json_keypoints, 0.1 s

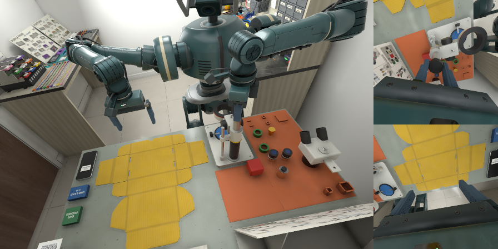R 320 -358 246, 0 0 -100, 0 -100 0, 110. L 395 -18 269, 0 0 -100, -87 49 0, 32. Base. Camera 775 -187 667, -69 0 -73, 15 98 -14
{"right": {"points": [319.7, -358.2, 366.1, 319.8, -293.2, 246.2, 319.8, -423.2, 246.1]}, "left": {"points": [394.5, -18.1, 388.9, 372.0, -5.3, 268.9, 417.7, -30.8, 269.0]}, "base": [0.0, 0.0, 0.000]}

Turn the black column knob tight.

{"right": {"points": [319.8, -358.1, 365.9, 319.8, -293.1, 245.9, 319.9, -423.1, 245.9]}, "left": {"points": [394.4, -18.0, 388.0, 383.4, 0.3, 268.0, 405.8, -36.5, 268.1]}}
